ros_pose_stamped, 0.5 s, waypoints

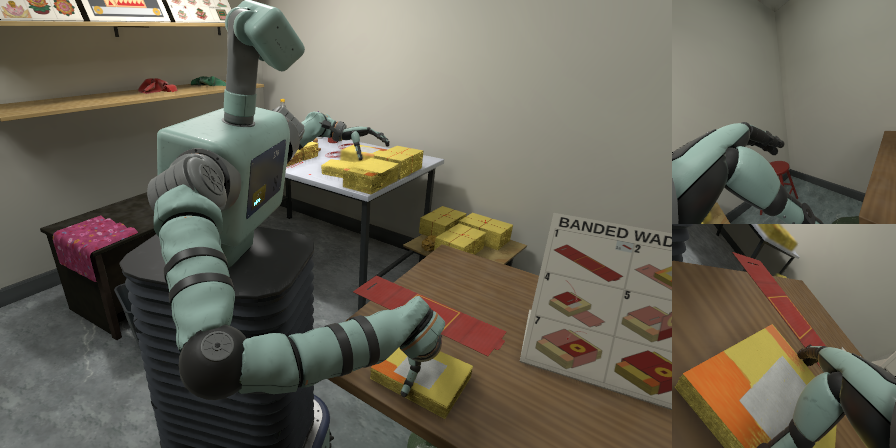R 487 -196 14, 0 -1 -100, 27 96 -1, 81, tips 14 -29 91, 17 108 92, 3 106 94. L 260 479 245, 67 -41 -62, -72 -56 -41, 81, tips 13 10 103, 18 -89 104, 3 -89 105. Base. Camera 493 -823 602, -24 87 -42, 96 27 1
right_pose: {position: {x: 0.4868, y: -0.1962, z: 0.0142}, orientation: {x: 0.138, y: 0.990, z: -0.003, w: 0.000}}
right_gripper: {position: 0.0806}
right_thumb: {thumb_x: 0.0139, thumb_y: -0.0291, thumb_z: 0.0913}
right_index: {index_x: 0.0172, index_y: 0.1081, index_z: 0.0918}
right_middle: {middle_x: 0.0028, middle_y: 0.1059, middle_z: 0.0943}
left_pose: {position: {x: 0.2595, y: 0.4787, z: 0.2446}, orientation: {x: 0.768, y: -0.470, z: 0.436, w: 0.000}}
left_gripper: {position: 0.0806}
left_thumb: {thumb_x: 0.0127, thumb_y: 0.0103, thumb_z: 0.1033}
left_index: {index_x: 0.0178, index_y: -0.0890, index_z: 0.1043}
left_middle: {middle_x: 0.0034, middle_y: -0.0895, middle_z: 0.1053}
base: {forward: 0.0000, left: 0.0000, turn_left: 0.000}

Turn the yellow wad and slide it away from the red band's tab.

right_pose: {position: {x: 0.4771, y: -0.1935, z: 0.0117}, orientation: {x: 0.030, y: 1.000, z: 0.001, w: -0.001}}
right_thumb: {thumb_x: 0.0113, thumb_y: -0.0281, thumb_z: 0.0921}
right_index: {index_x: 0.0197, index_y: 0.1021, index_z: 0.0948}
right_middle: {middle_x: 0.0033, middle_y: 0.1061, middle_z: 0.0939}
left_pose: {position: {x: 0.2597, y: 0.4785, z: 0.2451}, orientation: {x: 0.768, y: -0.470, z: 0.436, w: 0.001}}
base: {forward: 0.0001, left: 0.0003, turn_left: 0.001}
